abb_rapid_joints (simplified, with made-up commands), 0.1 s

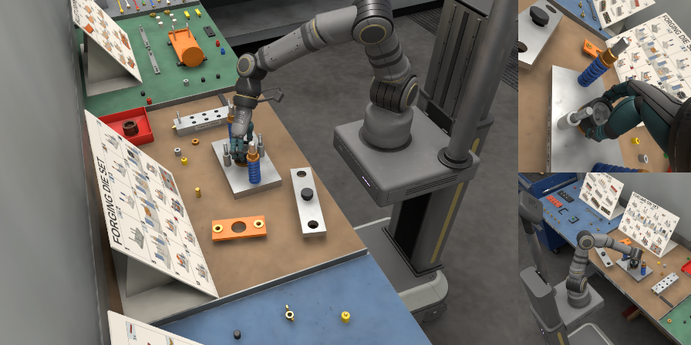R joints -31 24 -56 112 67 60 -106, 476 -28 62, 0 0 -100, 70 72 0, 50, tips 12 5 104, 20 67 105, 6 69 105. Torso joints 520. Base. Camera 692 847 825, -20 -70 -69, -94 33 -5
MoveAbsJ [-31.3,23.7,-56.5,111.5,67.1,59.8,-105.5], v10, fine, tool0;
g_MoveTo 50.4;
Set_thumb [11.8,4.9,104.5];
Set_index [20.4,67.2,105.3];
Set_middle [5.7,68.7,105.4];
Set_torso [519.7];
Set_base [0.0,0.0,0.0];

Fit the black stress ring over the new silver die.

MoveAbsJ [-30.6,24.5,-55.8,111.9,68.2,59.6,-106.7], v40, fine, tool0;
g_MoveTo 36.0;
Set_thumb [12.9,27.3,101.8];
Set_index [18.9,55.6,104.0];
Set_middle [5.4,57.4,103.0];
Set_base [0.0,0.1,0.0];
